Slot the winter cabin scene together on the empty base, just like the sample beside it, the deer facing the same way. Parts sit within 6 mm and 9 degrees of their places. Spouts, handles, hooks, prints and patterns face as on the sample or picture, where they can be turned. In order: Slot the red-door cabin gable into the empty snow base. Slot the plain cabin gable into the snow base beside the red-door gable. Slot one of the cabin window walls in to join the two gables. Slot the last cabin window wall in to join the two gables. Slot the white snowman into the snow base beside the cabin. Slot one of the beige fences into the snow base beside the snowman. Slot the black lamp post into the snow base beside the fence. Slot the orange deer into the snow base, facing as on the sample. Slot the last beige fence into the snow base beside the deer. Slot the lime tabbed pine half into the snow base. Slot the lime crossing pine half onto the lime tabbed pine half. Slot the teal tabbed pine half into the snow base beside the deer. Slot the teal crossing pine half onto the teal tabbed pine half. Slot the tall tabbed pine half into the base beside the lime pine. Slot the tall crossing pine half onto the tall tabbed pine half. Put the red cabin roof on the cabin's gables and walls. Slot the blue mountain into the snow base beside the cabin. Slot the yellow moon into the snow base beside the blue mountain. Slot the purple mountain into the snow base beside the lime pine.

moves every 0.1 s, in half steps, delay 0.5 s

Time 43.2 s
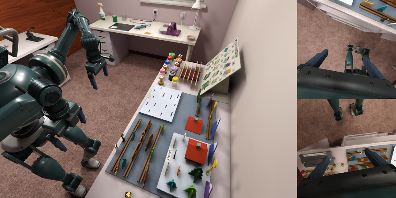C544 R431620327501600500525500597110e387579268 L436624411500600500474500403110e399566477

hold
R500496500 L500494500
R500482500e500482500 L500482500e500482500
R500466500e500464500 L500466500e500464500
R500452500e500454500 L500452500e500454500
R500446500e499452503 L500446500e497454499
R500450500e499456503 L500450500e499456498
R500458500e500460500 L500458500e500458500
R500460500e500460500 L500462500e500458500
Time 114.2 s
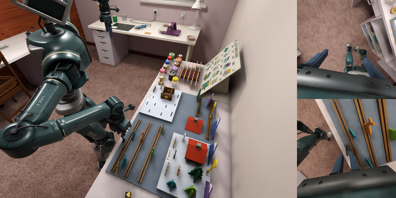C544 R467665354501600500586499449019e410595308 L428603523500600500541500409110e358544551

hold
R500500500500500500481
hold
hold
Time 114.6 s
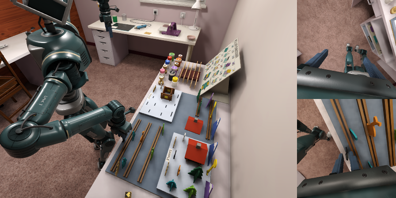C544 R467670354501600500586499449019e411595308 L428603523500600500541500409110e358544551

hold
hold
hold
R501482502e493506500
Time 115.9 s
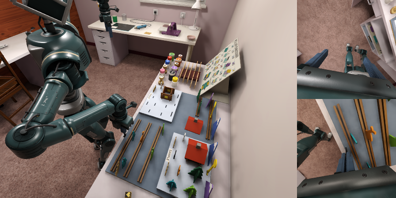C544 R471663362501600500587499451003e424595309 L428603523500600500541500409110e358544551

R551496603501494502500e604484582
R552496600502494499500e590484583
R552494600501494497500e580488589
R550494601502494499500e571488593
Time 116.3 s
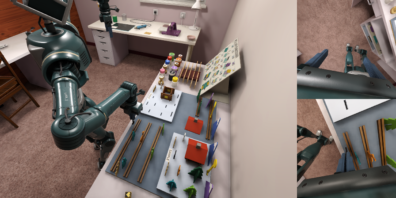C544 R482662383501600500589499455003e452593319 L428603523500600500541500409110e358544551

R552496600500494500500
R552496600500494500500
R547500596
R541502583502496499500
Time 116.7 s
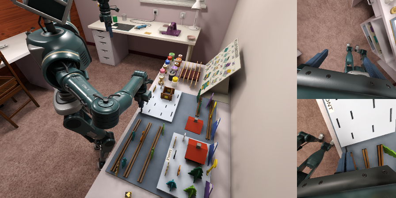C544 R492661405500600500591500458003e473590338 L428603523500600500541500409110e358544551

R528508558
R517514532501496497500
R507512512
R501504502500500500500
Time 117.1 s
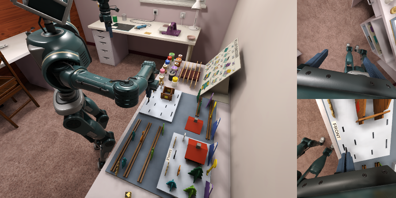C544 R503660426500600500593500462003e484589359 L428603523500600500541500409110e358544551

hold
hold
hold
hold
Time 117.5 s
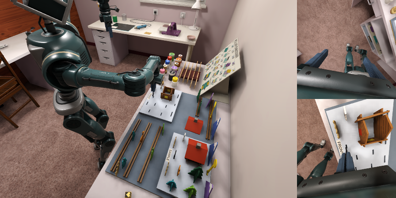C544 R508662437501600500593499465003e487590367 L428603523500600500541500409110e358544551

hold
R502500499
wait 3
R502504499
R502512499
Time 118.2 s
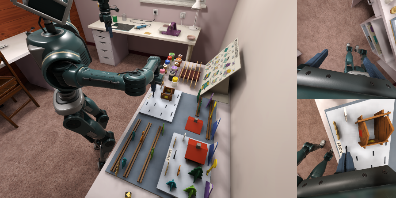C544 R508662437500600500593500464003e487590367 L428603523500600500541500409110e358545551

R500518500
R498520501
R498520501
R500522500
R502528499
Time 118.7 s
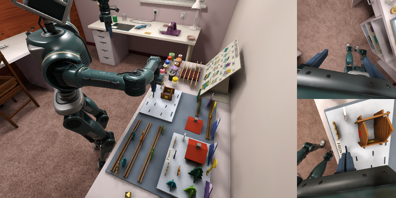C544 R509663437500600500593500464003e487591367 L428603523500600500541500409110e358545551

R502522499
R500520500
hold
hold
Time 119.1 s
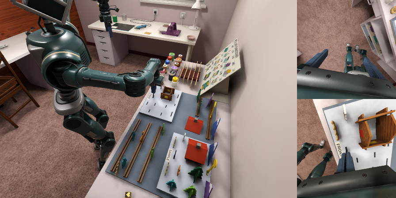C544 R509667437501600500593500464003e487593368 L428603523500600500541500409110e358545551

R500510500
R499504498500500500516
R499502498
hold
hold
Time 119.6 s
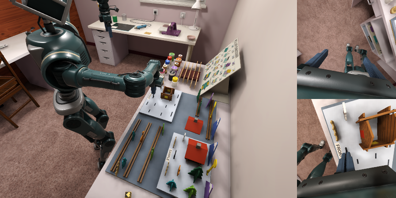C544 R509667437501600500593499464003e487593368 L428603523500600500541500409110e358544551

R501498502
hold
hold
hold
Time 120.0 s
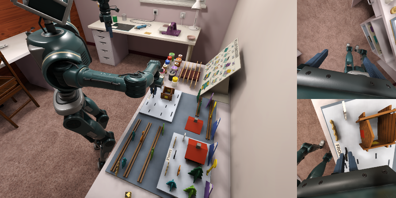C544 R509668437501600500593499464019e487593368 L428603523500600500541500409110e358545551

R500478500
R499458498500502500500
R499448487500514500500
R495452473500530500500
R491464454500548500500e484478451
R488478442500564500500e480484444
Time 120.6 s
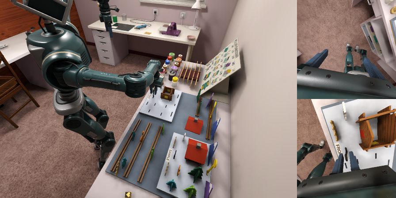C544 R509667437501600500593499464019e487593368 L428603523500600500541500409110e358545551

R488492435500570500500e476490442
R487500433500572500500
R485504434500572500500
R485504434500574500500
